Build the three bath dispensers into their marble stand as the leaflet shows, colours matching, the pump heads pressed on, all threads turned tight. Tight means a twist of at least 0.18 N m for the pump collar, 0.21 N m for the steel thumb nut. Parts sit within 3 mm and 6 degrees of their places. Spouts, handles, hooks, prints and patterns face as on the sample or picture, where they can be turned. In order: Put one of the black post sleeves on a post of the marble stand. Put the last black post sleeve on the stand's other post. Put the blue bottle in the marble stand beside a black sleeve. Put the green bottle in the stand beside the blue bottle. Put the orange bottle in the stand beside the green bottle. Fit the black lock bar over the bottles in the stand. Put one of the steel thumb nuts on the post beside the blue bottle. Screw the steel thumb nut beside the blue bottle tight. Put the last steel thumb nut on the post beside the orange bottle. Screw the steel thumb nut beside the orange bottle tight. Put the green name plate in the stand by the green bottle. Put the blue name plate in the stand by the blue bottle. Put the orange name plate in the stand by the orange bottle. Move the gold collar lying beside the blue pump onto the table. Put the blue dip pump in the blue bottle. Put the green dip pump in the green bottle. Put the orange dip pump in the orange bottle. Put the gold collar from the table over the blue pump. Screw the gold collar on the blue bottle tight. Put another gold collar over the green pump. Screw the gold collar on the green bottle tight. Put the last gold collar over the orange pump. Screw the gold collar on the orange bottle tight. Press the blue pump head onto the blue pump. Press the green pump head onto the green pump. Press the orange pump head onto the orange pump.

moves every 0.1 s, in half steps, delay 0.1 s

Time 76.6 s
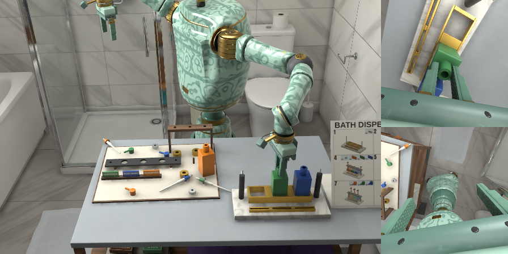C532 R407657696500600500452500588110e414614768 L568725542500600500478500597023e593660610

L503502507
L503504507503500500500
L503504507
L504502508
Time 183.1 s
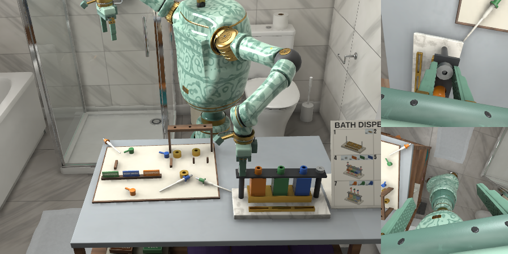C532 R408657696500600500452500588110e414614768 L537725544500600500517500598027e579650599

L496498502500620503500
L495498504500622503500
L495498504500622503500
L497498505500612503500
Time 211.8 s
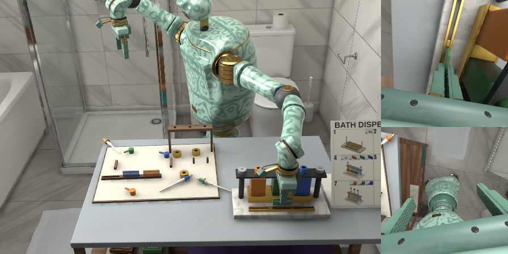C532 R418681705500600500460500592110e424639776 L569743526500600507501493600004e581683594

L500502500
L500508500
L498510499
L500510500
L500508500
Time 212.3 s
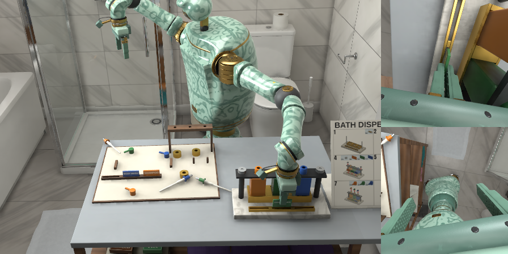C532 R418681705500600500460500592110e424639776 L569744526500600507501493600004e581683593

L500508500
L500508500
L500510500
L500510500
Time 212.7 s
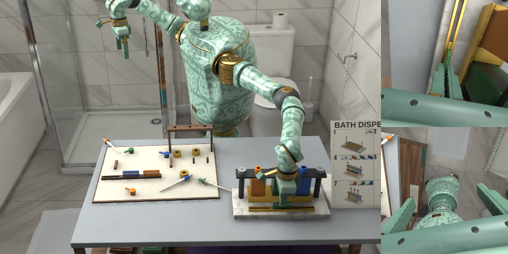C532 R418681705500600500460500592110e424639776 L569746526500600507501493600004e581684593

L502508501
L502506501
hold
L500500500
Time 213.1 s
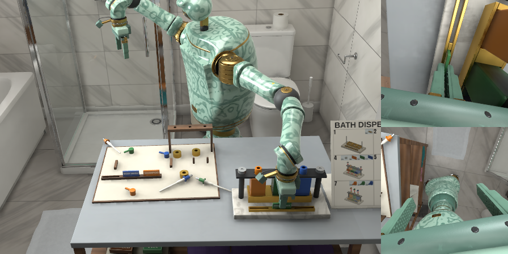C532 R418681705500600500460501592110e424639776 L569748526500600507501493600004e580684593

hold
hold
hold
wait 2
L502500501500500500510
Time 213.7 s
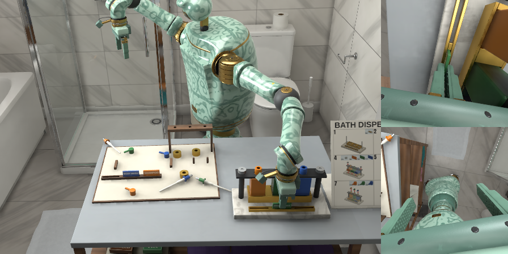C532 R418681705500600500460500592110e424639776 L569748526500600507501493600004e580684593

hold
hold
hold
L499492502
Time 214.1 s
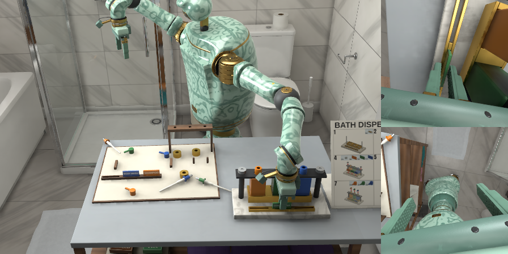C532 R418681705500600500460500592110e424639776 L569748526500600507501493600014e580684593

L500478500
L500456500
L500432500
L496412502500500500507
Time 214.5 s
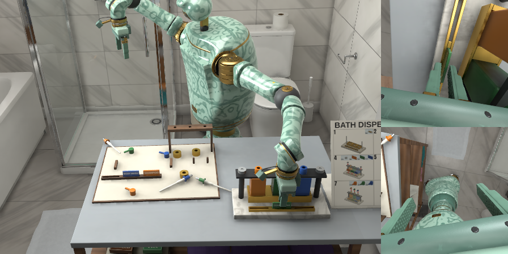C532 R418681705500600500460500592110e424639776 L569743525500600507501493600014e581683593

L491400506
L475398511e497474498
L450410518500498500500
L427434527
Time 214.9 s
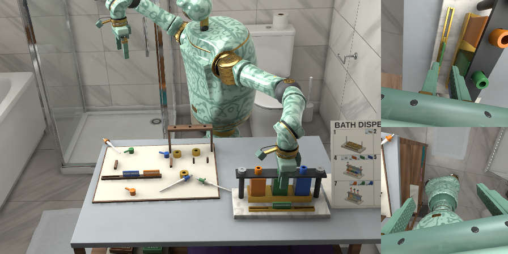C532 R418681705500600500460500592110e424639776 L566723527500600507501493600021e581676594

L410466537498500499500
L399492541
L395506541500498500500
L396514539
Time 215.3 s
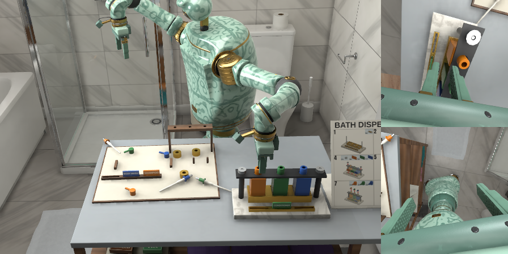C532 R418681705500600500460500592110e424639776 L548714534500600505501495600021e581675594

L395516541499500502500e479522485
L395516543499500502500
L397516542
L398516540
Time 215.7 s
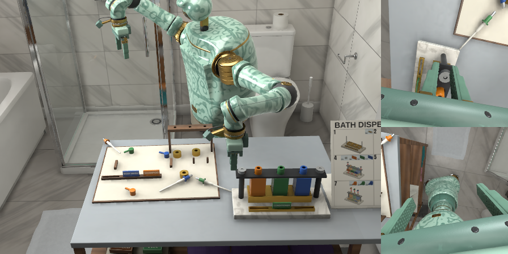C532 R418681705500600500460500592110e424639776 L526718542500600504500496600021e576678590

L398516540499498502500
L397516542
L398516540
L398516540499500502500
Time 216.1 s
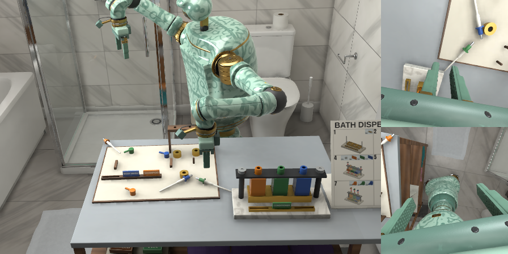C532 R418681705500600500460500592110e424639776 L504721551500600503499497600021e565680585

L398516540497500500500
L397516542
L398514540
L399514539499498502500
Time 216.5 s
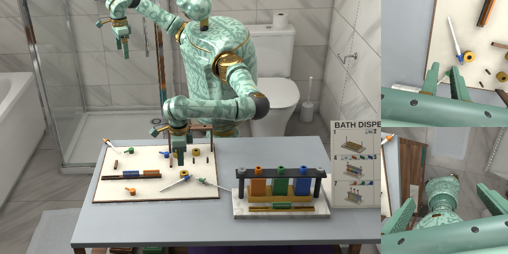C532 R418681705500600500460500592110e424639776 L482725560500600502499498600021e550683580

L398516540e410504495
L398518540497500500500e408506501
L396516539497500500500
L402522538
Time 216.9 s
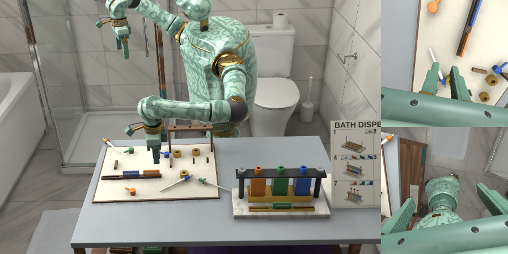C532 R418681705500600500460500592110e424639776 L460728568500600501498499600021e530685580

L407530537499498502500
L424538532
L446540521
L466540513
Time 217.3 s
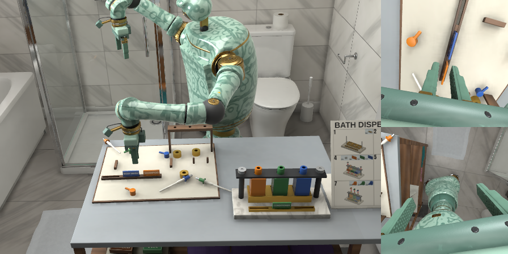C532 R418681705500600500460500592110e424639776 L442733576501600501497499600021e512689583

L484534506499500502500
L493524503
hold
hold
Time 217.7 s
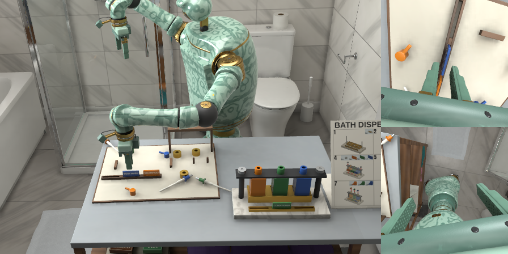C532 R418681705500600500460500592110e424639776 L435742578500600501497499600021e507692585

hold
L503508502
L504520505498502499500
L505532503
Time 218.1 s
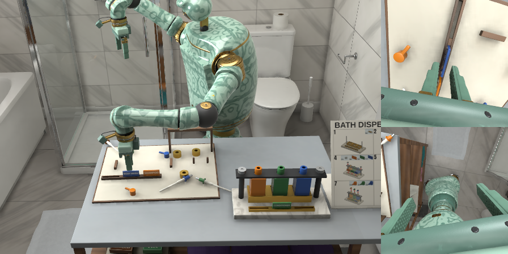C532 R418681705500600500460500592110e424639776 L435744578500600500497500600021e507693585

L503534502
L502528501
L500518500
L502508501
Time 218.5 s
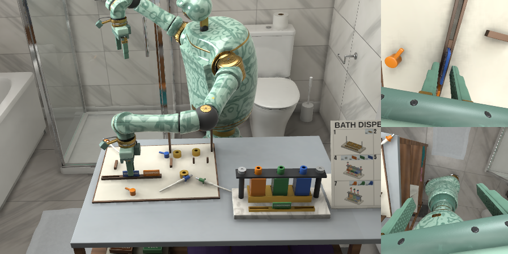C532 R418681705500600500460500592110e424639776 L436750579501600500498500600021e508696586

hold
hold
L500498500499500502479
hold
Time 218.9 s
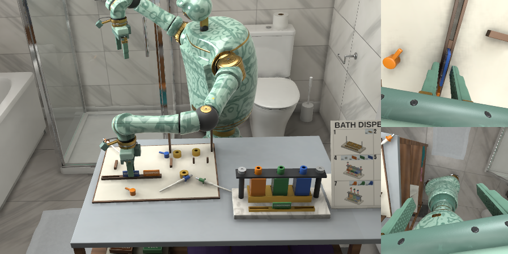C532 R418681705500600500460500592110e424639776 L436751579500600500498500600021e508697586

L502498501500500500500
hold
L500496500
L500484500
L500472500
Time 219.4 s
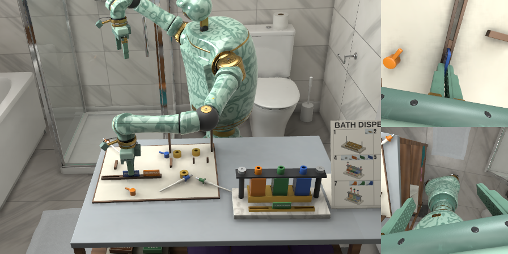C532 R418681705500600500460500592110e424639776 L436751579500600500498500600004e508696586

L502470501
L502476501
hold
L502496501
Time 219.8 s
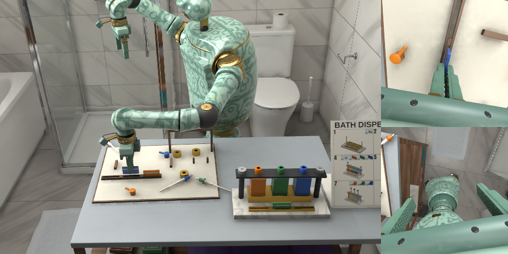C532 R418681705500600500460500592110e424639776 L436745579500600499498501600004e508694585

hold
hold
L500482500
L500462500
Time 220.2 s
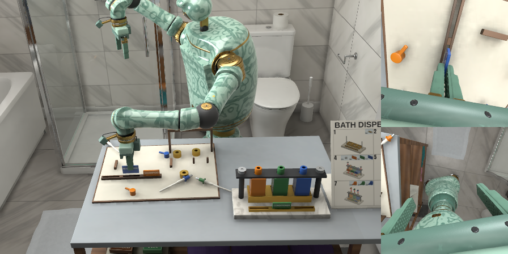C532 R418681705500600500460500592110e424639776 L436745579500600500498500600004e508694585

L500440500
L504424501
L515410496
L529404491
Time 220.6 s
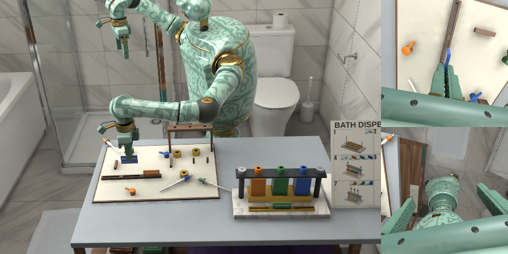C532 R418681705500600500460500592110e424639776 L436731579500600499498501600004e508687585

L550412484503502500500
L571428477
L588452469
L600474466
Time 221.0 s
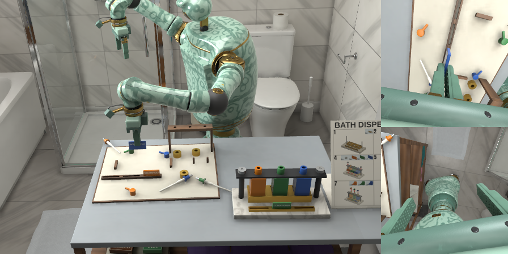C532 R418681705500600500460501592110e424639776 L448714574500600500499500600004e516678582

L604490464503500500500
L606496465
L606500465
L606500465501502498500
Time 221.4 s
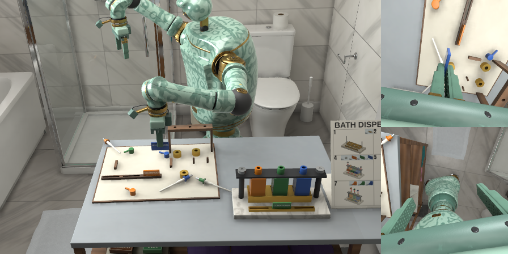C532 R418681705500600500460501592110e424639776 L470712567499600501498499600004e536677579

L606498465
L604498464501500498500
L607498463501500498500
L606498465
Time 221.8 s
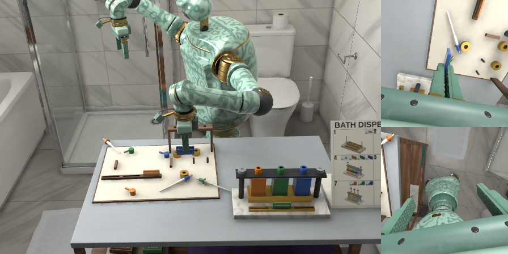C532 R418681705500600500460501592110e424639776 L492711559500600502499498600004e555679582

L604498464501500498500
L604500464503500500500
Re500498500 L603500465e558494529
L606498465501502498500e557484531
